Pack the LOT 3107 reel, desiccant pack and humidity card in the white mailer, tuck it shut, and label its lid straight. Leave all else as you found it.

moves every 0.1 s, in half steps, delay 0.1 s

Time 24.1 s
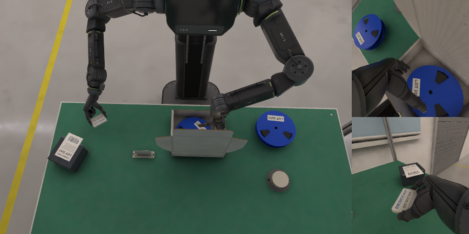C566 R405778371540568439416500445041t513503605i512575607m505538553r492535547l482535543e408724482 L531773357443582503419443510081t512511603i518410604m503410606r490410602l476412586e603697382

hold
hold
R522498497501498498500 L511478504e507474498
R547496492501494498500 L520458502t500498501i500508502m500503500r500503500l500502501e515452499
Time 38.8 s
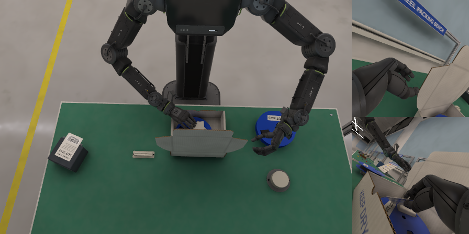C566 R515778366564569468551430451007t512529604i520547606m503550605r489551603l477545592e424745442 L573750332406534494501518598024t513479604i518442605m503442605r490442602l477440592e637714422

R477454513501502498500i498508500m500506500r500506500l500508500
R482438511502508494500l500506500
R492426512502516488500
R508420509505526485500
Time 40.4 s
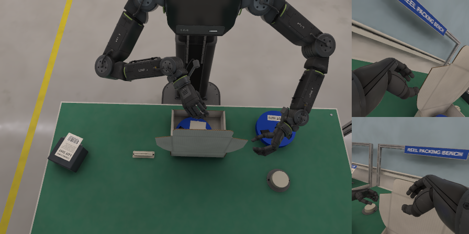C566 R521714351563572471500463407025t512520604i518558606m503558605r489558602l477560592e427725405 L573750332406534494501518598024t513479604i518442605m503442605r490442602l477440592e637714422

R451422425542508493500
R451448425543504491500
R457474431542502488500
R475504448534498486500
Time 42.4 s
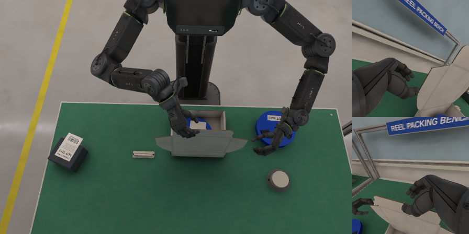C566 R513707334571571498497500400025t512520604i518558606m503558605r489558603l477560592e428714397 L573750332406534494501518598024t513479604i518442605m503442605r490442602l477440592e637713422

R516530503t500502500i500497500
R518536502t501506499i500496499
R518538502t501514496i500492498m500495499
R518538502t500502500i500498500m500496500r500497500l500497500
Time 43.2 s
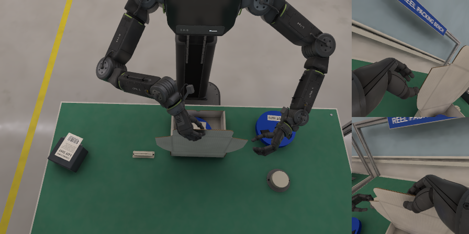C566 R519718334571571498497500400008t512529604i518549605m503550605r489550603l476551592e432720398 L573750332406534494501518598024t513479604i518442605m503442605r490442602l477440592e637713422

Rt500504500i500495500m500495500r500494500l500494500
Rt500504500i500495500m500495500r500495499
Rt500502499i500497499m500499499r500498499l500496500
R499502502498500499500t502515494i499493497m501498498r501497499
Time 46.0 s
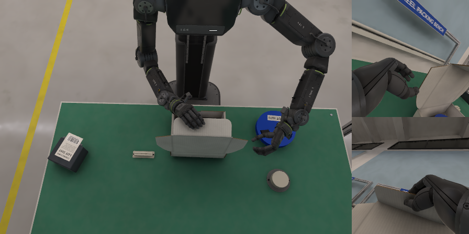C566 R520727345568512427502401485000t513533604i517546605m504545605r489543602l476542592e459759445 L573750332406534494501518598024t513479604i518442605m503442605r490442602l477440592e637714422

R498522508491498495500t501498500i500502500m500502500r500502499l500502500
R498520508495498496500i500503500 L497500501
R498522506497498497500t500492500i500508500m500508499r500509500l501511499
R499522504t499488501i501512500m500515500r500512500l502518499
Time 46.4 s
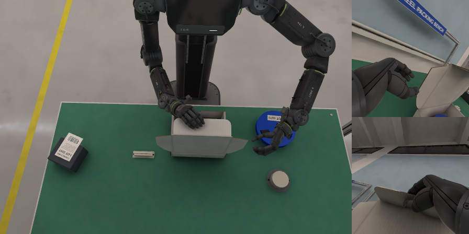C566 R520730346568507427500400490005t514531604i517549605m504548605r489548602l475546593e465760448 L573750332406534494501518598024t513479604i518442605m503442605r490442602l477440592e637714422

R499524504499498497500t499489500m500515499r501511500l503517498
R499522504t499493500m500507500r501511500l501510499
R496522505m500501500r501507500l501503500
R497524503m500498501r500503500
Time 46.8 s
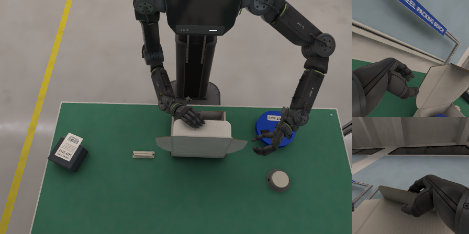C566 R520734347569506428500400491030t513519604i518561605m503562604r490564602l477565591e467760449 L573750332406534494501518598024t513479604i518442605m503442605r490442602l477440592e637714422

R498528499r500498500e499500497
R497530497l500499500e498500493
R496532492m500497500r500496500e499500491
R497530491r500495500l499497500e505500491
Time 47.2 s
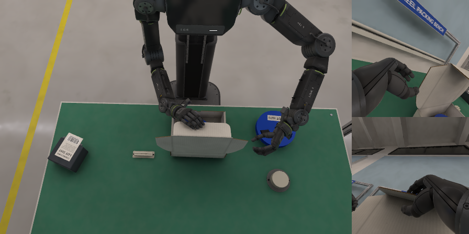C566 R520738346569506428500400492031t512518604i518561605m503563606r490565602l478566591e467760449 L573750332406534494501518598024t513479604i518442605m503442605r490442602l477440592e637714422

R498522493m500496499r500494500e504500493
R497510497t500496500i500503500m500501499r500496500l499499500e499500497
R497486503t500494501i500506500m500505500r500498499l499502500e485500499
R495464509m500506500r500499499l499503501e472500501
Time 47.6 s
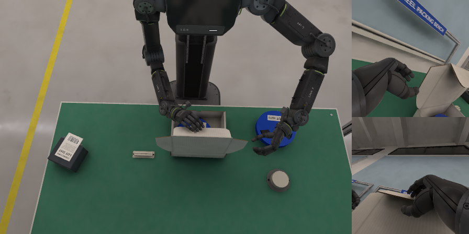C566 R520741345569506428500400492032t512517604i518562605m503561605r490566603l477566591e468760448 L573750332406534494501518598024t513479604i518442605m503442605r490442602l477440592e637714422

R492442512e464498501
R483432520t500505500i500496500m500496500l500499500
R459440541t500507500m500495500r499500500l501501500
R435460565503502497500t500507499i500495500m500495500r500501500
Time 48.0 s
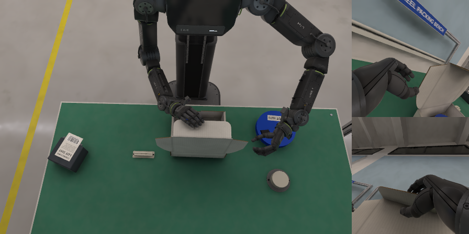C566 R518731347569507428500400491036t512515605i518564605m503564605r490565602l477568592e462760448 L573750332406534494501518598024t513479604i518442605m503442605r490442602l477440592e637714422

R417480574515504494500i500495500m500495500l500502500
R411492566529504488500t501505499i500498500m500499500r500499500l500501500
R409504546540504486500t501514497i500493499m500497499
R408512529545502485500t502523493i499489497m500495498r500497500
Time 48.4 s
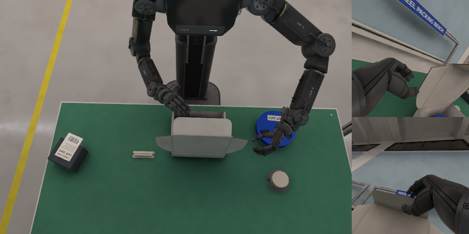C566 R505728359568512428496402480025t513522604i518559605m503559605r489566602l477571592e450758460 L573750332406534494501518598024t513479604i518442605m503442605r490442602l477440592e637714422

R408520512545502485500t500498500i500499500m500499500r500496500l500496500
R410524500544500487500t499489503r500493500l499491500
R413526489546498488500
R416528479546498488500l500494500
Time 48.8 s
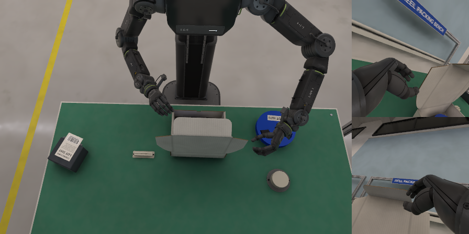C566 R489732361569526433489412454019t513525604i518556605m503558605r489560602l477565592e435752468 L573750332406534495501518598024t513479604i518442605m503442605r490442602l477440592e637714422

R422530468547496486500l500496500
R428532462545496485500
R437532454545494485500
R443530448544492487500
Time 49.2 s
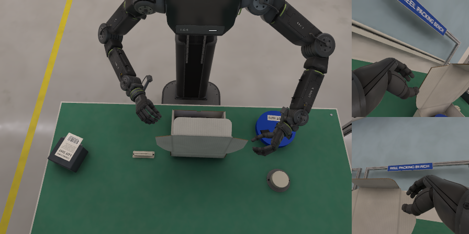C566 R475739354575538446483432429023t512522605i518557605m503558605r489558602l476560592e415739461 L573750332406534494501518598024t513479604i518442605m503442605r490442602l477440592e637714422

R451530444545490485500
R456530441543488485500
R464530442542486482500
R472528443540486481500
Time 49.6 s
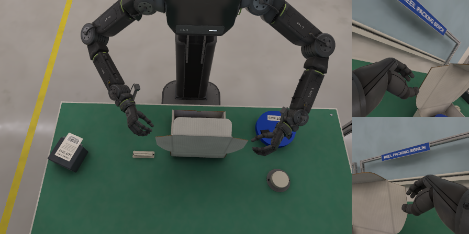C566 R469744346581542460484451414024t512521605i518557605m503558605r489558602l476559592e406729451 L573750332406534494501518598024t513479604i518442605m503442605r490442602l477440592e637714422

R486526447538482481500
R496522454536480480500
R505518466529480482500
R509514478524482485500
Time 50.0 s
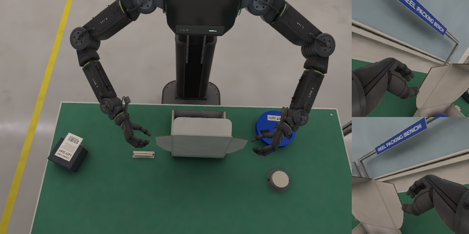C566 R468749336591537482490476404024t512521605i518557605m503558605r489558602l476559592e402715431 L573750331406534494501518598024t513479604i518442605m503442605r490442602l477440592e637714422

R509508490514488490500
hold
hold
hold
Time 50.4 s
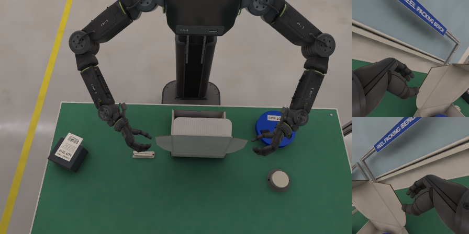C566 R469750335593534489495482402024t512521605i518557605m503558605r489558602l476559592e403713426 L573750332406534494501518598024t513479604i518442605m503442605r490442602l477440592e637714422

hold
hold
R501500503
R503500503
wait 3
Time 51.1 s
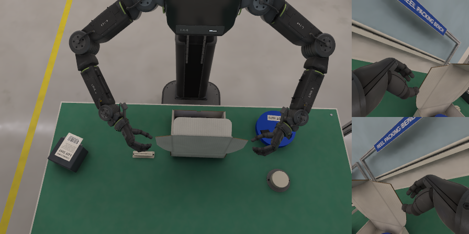C566 R469750335593534489495482402024t512521605i518557605m503558605r489558602l476559592e403713426 L573750332406534494501518598024t513479604i518442605m503442605r490442602l477440592e637714422

R512498502 L484498503
R524498504t500502500i500498500m500498500r500497500l500497500 L465498503500502500500t500497500i500503500m500502500r500503500l500503500
R537498504t501504499m500499500 L450498505t500496499m500501500
R543498503t501512497i500494499m500498500r500495500l500495500 L446498504t501488497i500506498m500502499r500506500l500506500
R548498501t500504500i500496500m500496500l500495500 L448498504t500497500i500504500m500504500l500504500
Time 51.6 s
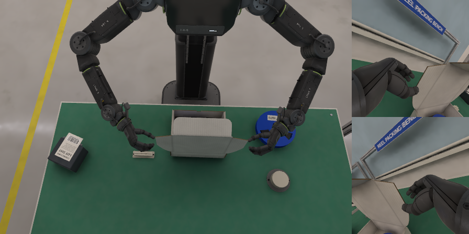C566 R473750335593534489495482402021t513523605i518556605m503557605r489556602l476557592e404714426 L568750332406534495501518598020t513477604i518444605m503444605r490444602l477442592e636714421

R546498502i500496500m500496500r500495500l500494500 L454498504t500499501i500504500r500505500l500505500
R531498502t500499501i500497500m500496500r500495500l500494500 L469498505t499501502m500503501r500506500l500505500
Rt500503500i500496500m500496500r500495500l500494500 Lt500498501i500504500m500504500r500506500l500505500
Rt500504500i500496500m500496500r500495500l501494500 Lt500496500i500504500m500505500r500506500l500505500
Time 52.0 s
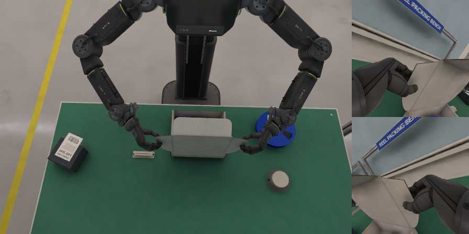C566 R480750335593534489495482402012t513528604i518551605m504553605r489550602l476551592e406717424 L560750332406534495502518598012t513473604i518449605m503447605r490450602l477448592e634716419

Ri500496500m500495500r500495500l501495500 Lt500495500i500504500m500505500r500506500l500505500
Rt500503500i500496500m500495500r500495500 Lt500495500i500505500m500505500l500505500
Rt500504500i500495500m500495500 Lt500495500i500499500m500505500
Rt500504500m500495500 Lt500499500m500505500
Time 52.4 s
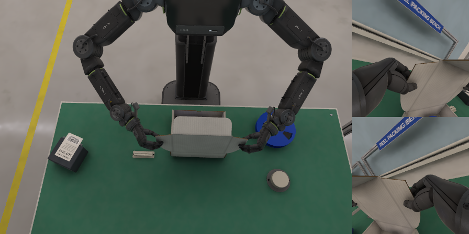C566 R481750335593534489495482402003t513531604i518547605m504547605r489544602l477544592e406717424 L559750332406534495502518598002t513468605i518453606m503453605r490457603l477455592e634716419

R501500503500502500500t500505498i499497498m500499499r500497500l500498500 L499500502500498500500t501491497i499506498m500501499r500502499l500502500
R502500507500510500500t502517493i499491496m500497498 L498500506500488500500t502479491i499513496m500503497r500504498
R505500512500522500500t504528485i499485492m500495496 L496500511500478500500t504470483i499518492m500506495r501505497
R505500518500532500500t504529484i499483492m500493496r501494497 L496500518500468500500t504470483m501508496r501506497
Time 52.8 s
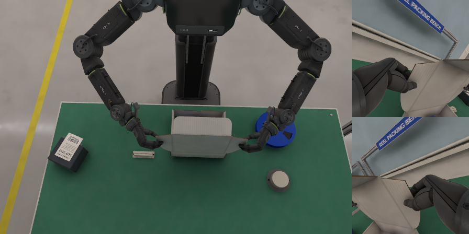C566 R481750335593534486492482402000t513534604i517545605m503544605r489542603l477542592e406719427 L559750332406534492498518598000t513466604i518455605m503455605r489457603l477458592e634718421

R508500521500540500500i500482491r502493497 L495500522500462500500i499518491l500501500
R507502523500544500500t504527485 L494500523500458500500t503472484
R508502521501544498500r502493497e561600577 L493500523500456500500
R510502522501546498500l500498499e575598573 L491500522500454500500
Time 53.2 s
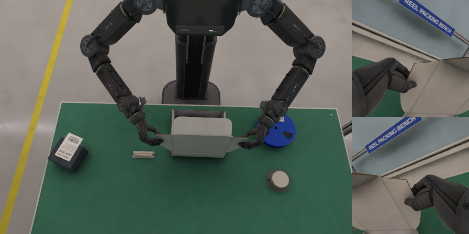C566 R481750337588535468473482406000t513535603i517545605m502544604r489542603l477542592e409730436 L559750334410534474480518596000t513464604i517455605m504455605r489457603l477458592e633725429

R510502520501546498500 L489500522499454502500
R512502521501546498500 L487500521499454502500l501501499
R515502520499546497500 L484502522499454502500
R517504520498546499500 L484502522499454502500
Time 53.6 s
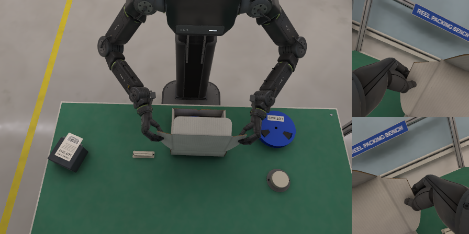C566 R482750340575535444446482418000t513535603i517545605m502544604r489543603l476541592e427748450 L558750337421535449452518586000t513464604i517454605m505455605r489456603l477459592e619744445

R517504518500546500500 L482502522499454502500
R519504519501546498500 L481502519499454502500m499509495r502508496l499500500
R522504518501546498500t502526486r502492496e636538536 L477502518500454500500
R526504517501546498500e624526526 L475502517502454501500e364540538
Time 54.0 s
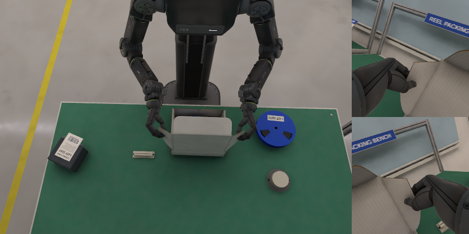C566 R483750343560534428429481432000t513535603i517545605m502544604r489542603l477541592e443756457 L557750340435534432433519572000t513464604i517454605m504455605r489456603l477459591e604754452

R529504516501546498500e609516514 L471502518502454501500e377526527
R534504513501544498500e597510504 L465502516501456503500e394518514
R539504510501540498500e583504496 L462502513499460502500e408510504
R539504509501532498500e563502489 L461502508499470502500e430506496
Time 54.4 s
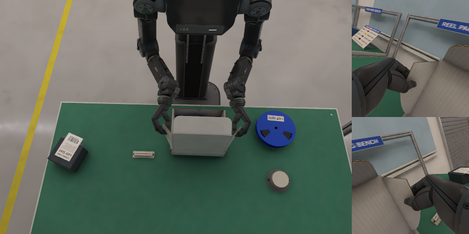C566 R487750346536534413412482456000t514535603i517545605m502544604r490542603l477541591e466760461 L554750343459535416415518549000t513464604i517454605m502456605r490457602l476459591e579760458

R535502503500522500500e541500484 L463502505500478500500t502473485i499519491m502507496r501506497l501500500e453504491
R532502500500514500500e523500482 L466502502500486500500e473502487
R526502498500508500500t500526486i499481491m501495498r500496497e513500481 L471500499e486502485
R520502498e506500487 L480500498t501473485i499521490r500503499e494500487
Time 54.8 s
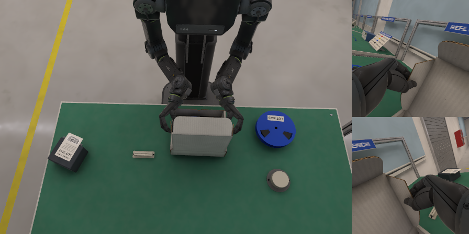C566 R492750347524534409407482469000t514535604i517546605m502543604r490539602l477540591e471760458 L549750345470534411409518537000t514464604i517453606m503456604r490460601l477459591e573760457

R511502497e496500492 L490502497e505500491
R495502496501486498500r500499499e456500492 L506502496500512500500e545498491
R480502496501474498500e411498490 L519502494500526500500
R470502495500460500500e379492492 L528502490500540500500
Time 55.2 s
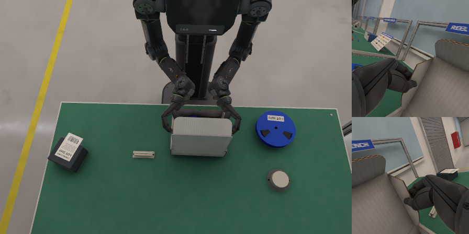C566 R492750346523534409407482469000t515535604i518547606m503544604r490539601l477540591e470760457 L548750344471534411409518537000t515464604i518453606m503456604r490461601l477459591e574760456

R467502491500456500500t498520490i498484493m501496498r500499500e370484491 L531500489500546500500t499479489i498516492m500505498
R470502490500456500500t499507497i499495498m500499499r500499500 L529500488502544501500t499492497i499505498m500501499r500501500
R476500490500458500500t499500500i499501500m500501500r500500499l500501500 L523498488500540500500t499500500i498499500m500499500r500499500
R482496492500464500500t498500499i497503500m499502500r500502500l500502500 L518496491500534500500t498500500i496497501m500497501r500498500l500498500
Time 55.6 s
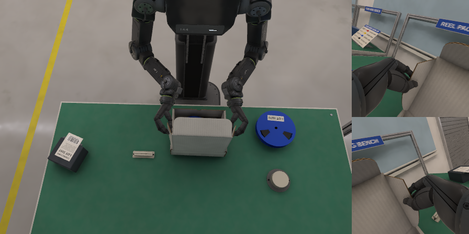C566 R488751345544534417416482449000t517534604i522546606m503543604r489539601l477540591e449758456 L553751343450534420420518557000t517466604i522455605m503458603r490461601l477459591e594757454

R485498495500470500500t498499500i499503500m500503500r500502500l500503500 L515498494500530500500t499501499i500497500m500497500r500497500l500497500
R484498499500472500500t499498500i499503500m500503500r500502500l500503500 L517498499500528500500t499501499i499497500m500497500r500497500l500496500
R479498506500474500500t499494500i499505500m500506501r500504500l500505500 L522498505500528500500t499506499i500494499m500494500r500494500l500494500
R469498519500472500500t499488500i499509500m500511501r500516501l499516500 L532498517500530500500t498512500i499490499m500488501r500486501l499488501
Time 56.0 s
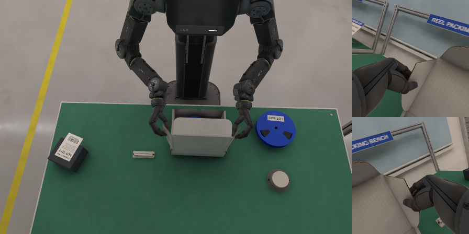C566 R485751344559534427428482433003t515533604i519550606m503546604r489542601l477543591e435753454 L555751342436534431433518572002t515467604i519450606m503454604r490457601l477456591e608752451

R458498531500470500500t498484501i500513500m500515501r500518501l499519501 L543500529500532500500t498516501i500487500m500488501r500483501l500482501
R454500538500468500500t498482501i500516500m501517501r500519501l499520501 L550500535500534500500t498518501i499485500m500486501r500481500l500478500
R455502534500468500500m501513500l500512500 L548500533500538500500m500487500r500488500
R464504520498470499500r500509500l501508499 L538502519500542500500i500494500m500491500r500491500
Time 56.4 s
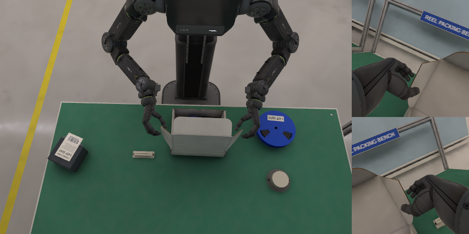C566 R479751349573534440443482420038t513514605i518566606m503564605r489562602l476565593e417742457 L562751347423534446449518584037t513485605i518434606m503438605r489437602l477434592e626738453

R474508502497474501500m500503500 L526506504500546500500t500503500l500497500
R482512486497474501500 L518506489501548498500
R483514475496472501500l500501500 L515506480501548496500
R483514467495468503500 L514504471502548492500
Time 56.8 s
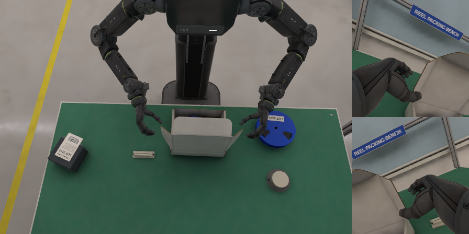C566 R475752350581534453457481412047t512510605i518569606m503569605r489569602l477571592e411736454 L566752348411535469474518595047t512490605i518431606m503431605r489431602l477429592e637725444

R485512462495466503500 L511500466501546490500e517438409
R489504456494462504500 L507492458502546486500e505446407
R492496453496460507500 L500484454505544485500
R498484455500458513500 L495476452507540484500
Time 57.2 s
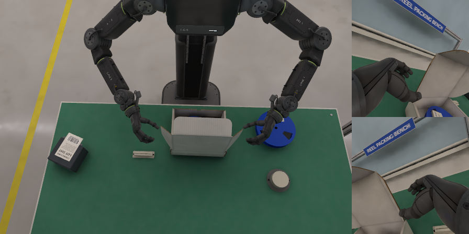C566 R473754343589534470477477406047t512509605i518569606m503569605r489569602l477571592e407729442 L567752342408540495503518598047t512490605i518431606m503431605r489431602l477429592e638716428

R503474457503456516500e484428400 L490468453508536482500
R509464461509458518500e490422402 L487462456508532482500
R514458464515458520500e499422405 L485460457507526484500
R517452466518462521500 L481462460509520486500
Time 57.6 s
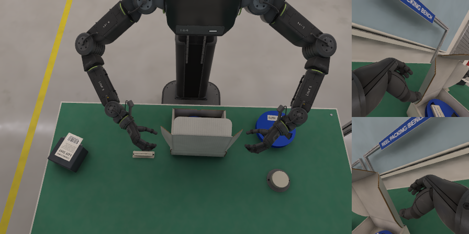C566 R474751336591541494504478402047t512509605i518569606m503569605r489569602l477571592e405717425 L566747334414548517525512596047t513490605i518431606m503431605r489431602l477429592e635710415

R517450466522464524500 L478466463509518486500
R517454468520470521500 L479472468508514488500
R514460471519476519500 L481478473507510492500
R510474482513484513500 L489486484
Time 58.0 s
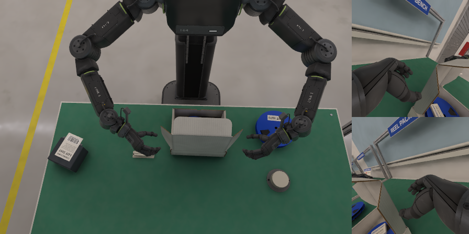C566 R477744332585551516524491403047t512510605i518569606m503569605r489569602l477571592e407708415 L563742329420553528535505593047t513490605i518431606m503431605r489431602l477429592e631707407

R506486494506492506500
hold
R501496503
hold
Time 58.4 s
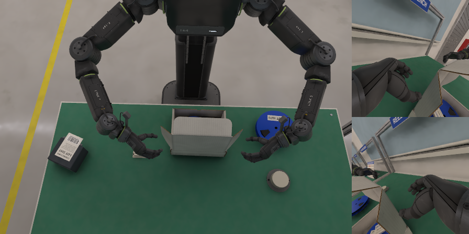C566 R478741330581554525531498405047t512510605i518569606m503569605r489569602l477571592e410704409 L562741326421554530537503593047t513490605i518431606m503431605r489431602l477429592e629706404

hold
hold
L499500502
L501500503
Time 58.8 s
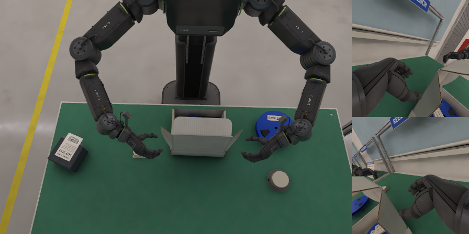C566 R478741329581554525531498405047t512510605i518569606m503569605r489569602l477571592e410704409 L562741326421554530537503593047t513490605i518431606m503431605r489431602l477429592e629706404

hold
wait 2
R508498513 L492500512500502500500
R518498523 L482500522
R524498531498500499500e488486511 L476500530
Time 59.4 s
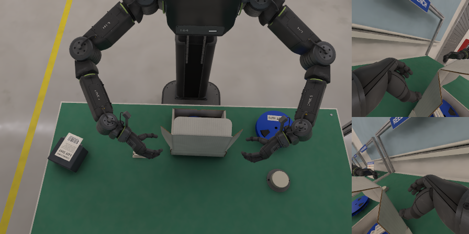C566 R479741330581554525531498405047t512510605i518569606m503569605r489569602l477571592e409704410 L561741327421554530538503593047t513490605i518431606m503431605r489431602l477429592e629706405

R525498533e489482507 L474498534498500499500
R522500537494502500500e487480508 L478498535496500501500
R522500537491502501500e485480514 L481500538492502499500
R519502540487500500500e484484518 L485500539487502500500
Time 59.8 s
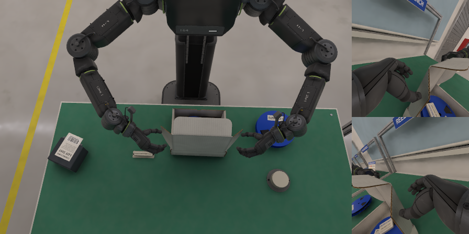C566 R482741335581554524531496405047t512510605i518569606m503569605r489569602l477571592e407701411 L557741332421554530538504593047t513490605i518431606m503431605r489431602l477429592e631706407

R518500542485500499500e486490517 L486500542485500501500
R516502541485500501500 L487502540485500501500
R517502537485500501500 L485504539485500501500
R518506535487500502500 L484504537485500501500
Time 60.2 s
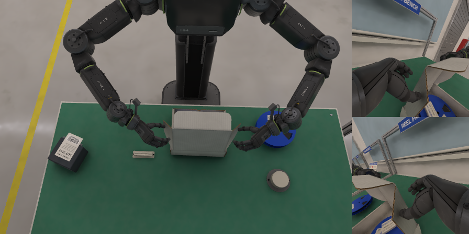C566 R486741342581556518530487405047t511510605i518569606m503569605r489569602l477571592e403699416 L555742339421556525538512592047t512490605i518431606m503431605r489431602l477429592e635706413

R521506532487498500500t502500499 L483504534487500502500
R522506530487498500500 L481504532487500500500
R524506529487500500500 L477506531487500500500t502500500
R527506528485500499500 L476506530485500501500
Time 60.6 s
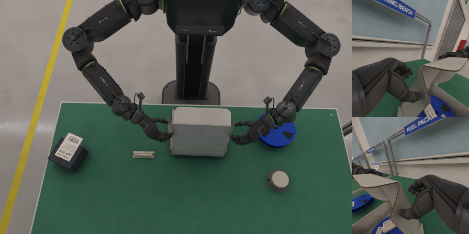C566 R489743347580558514531480407047t512510604i518569606m503569605r489569602l477571592e402701418 L552743344421558520538520590047t512490605i518431606m503431605r489431602l477429592e637707416

R527506526485500499500t502499500 L474508529485500501500
R527508526483500501500 L476508528483500501500
R524508523483500501500t502500501 L479508525483500501500
R516504516487500500500 Lt502500500
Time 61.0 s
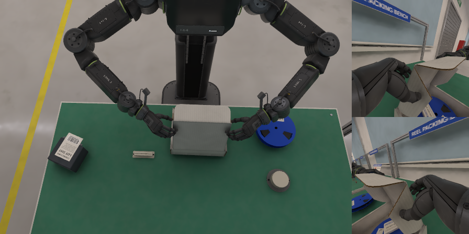C566 R493744351580559508531472409048t512509604i518569606m503569605r489569602l477571592e402705420 L548744348421560515538528588047t512491604i518431606m503431605r489431602l477429592e637709419

Rt502501501 L493502508
hold
R501500503 L497500503
Lt503499500
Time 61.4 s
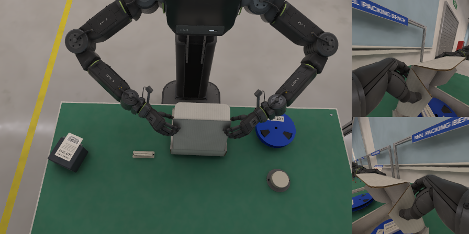C566 R495744352580560506531468411048t512509605i518569606m503569605r489569602l477571592e403706421 L547745350421560513538532587048t512491604i518431606m503431605r489431602l477429592e637710419

R503500505498500499500t502501500 L498500506498500499500
R503506518489496503500 L496506518488506498500
R507514532479492506500 L496514532478510497500
R508522547468488507500 L495522547468512496500
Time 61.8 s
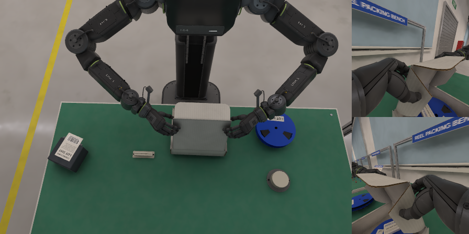C566 R495745353580560506532466411047t513510605i518569606m503569605r489569602l477571592e402707422 L546745350421560512539533586047t512491604i518431606m503431605r489431602l477429592e637711420

R510528554462488507500 L497528554461512496500
R507534557458492505500 L498534556456508498500
R505540554456496505500 L499540554456504500500
R504544552455498502500 L500544552455502502500
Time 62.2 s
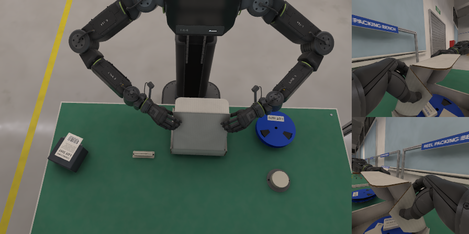C566 R496749360577564498539450422047t512510604i518569606m503569605r489569602l477571592e402715430 L546749358423564504545549574047t513491604i518431606m503431605r489431602l477429592e637717427

R503548549453500502500 L501548549455500502500
R502552545453500502500 L500550544453502502500
R498552539456502500500t503497500i500503500m500503500r500504500l500503500 L502552539454502498500t502502501i500497500m500497501r500497500l500497500
R489538528468502500500t503495500i500504500m500504500r500505500l500504500 L505542525464510488500t501504501m500496501r500496500l501499500
